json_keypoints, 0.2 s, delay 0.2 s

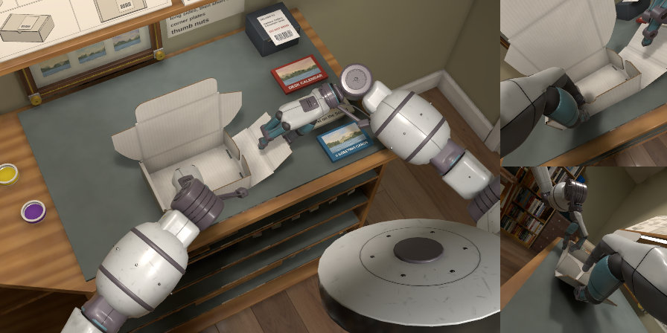R 698 -153 907, 11 53 -84, 1 85 53, 24, tips 22 27 153, 22 88 155, 8 54 93. L 646 79 874, 0 -9 -100, -100 2 0, 0, tips 21 -49 152, 28 -67 154, 5 -67 154. Base. Camera -50 345 2261, 45 -26 -85, -46 -89 3
{"right": {"points": [684.1, -216.2, 1008.5, 697.3, -171.7, 895.6, 697.8, -134.4, 919.0], "thumb": [21.6, 26.8, 153.1], "index": [22.5, 88.2, 154.6], "middle": [8.4, 54.2, 92.8]}, "left": {"points": [646.0, 89.6, 994.0, 636.0, 79.2, 874.4, 656.0, 78.7, 874.5], "thumb": [20.9, -49.5, 152.4], "index": [27.9, -66.6, 153.8], "middle": [5.3, -66.9, 153.7]}, "base": [0.0, 0.0, 0.000]}

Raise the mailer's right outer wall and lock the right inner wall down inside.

{"right": {"points": [692.3, -150.9, 1057.0, 704.7, -117.6, 940.4, 705.3, -79.7, 959.0], "thumb": [21.3, 28.8, 152.6], "index": [22.2, 87.8, 154.5], "middle": [8.7, 54.2, 92.9]}, "left": {"points": [646.3, 90.3, 989.0, 635.8, 79.8, 869.5, 655.8, 79.4, 869.5], "thumb": [24.6, -75.3, 141.2], "index": [28.6, -49.8, 146.4], "middle": [6.2, -57.5, 149.1]}}
